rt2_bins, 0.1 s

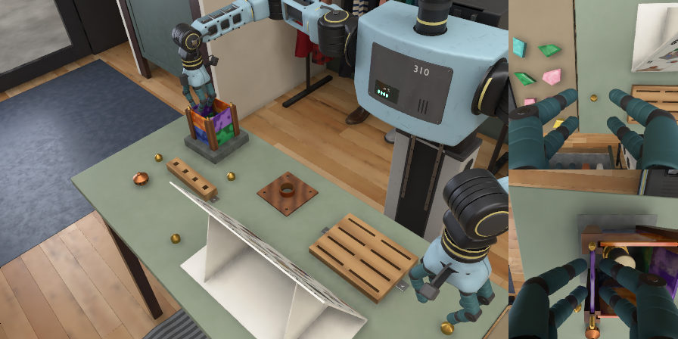R 307 -575 138, 0 0 -100, -7 100 0, 13, tips 19 -14 131, 19 15 131, -19 15 132, -19 -15 131. L 476 322 252, 0 0 -100, 0 -100 0, 34, tips 19 25 131, 19 -25 131, -19 -25 131, -19 25 131. Base. Camera 902 434 895, -45 -59 -67, -74 67 -10

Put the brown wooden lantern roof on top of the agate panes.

0 129 129 134 128 128 128 170 128 119 129 128 137 128 128 137 129 128 119 128 128 128 128 128 128 128 178 128 128 128 128 128 128 128 128 128 128 128 128 128 128 128
